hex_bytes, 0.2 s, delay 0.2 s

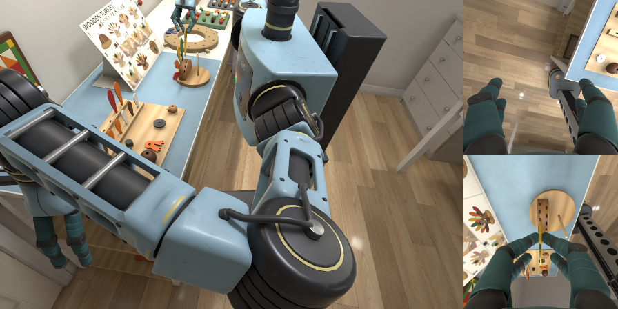R -168 484 1133, -5 93 -37, 99 0 -15, 0, tips 18 -8 131, 19 7 131, -19 23 131, -19 -23 131. L -210 395 187, 0 100 0, -11 0 99, 112, tips 19 66 131, 19 -66 131, -19 -66 131, -19 66 131. Base. Camera 1468, 6 75 65, 100 -8 0

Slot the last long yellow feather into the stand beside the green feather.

7FE800806800800800FFF800800800800800800800800800800800800800800800800800800000800800800800800800800800800800800800800800800
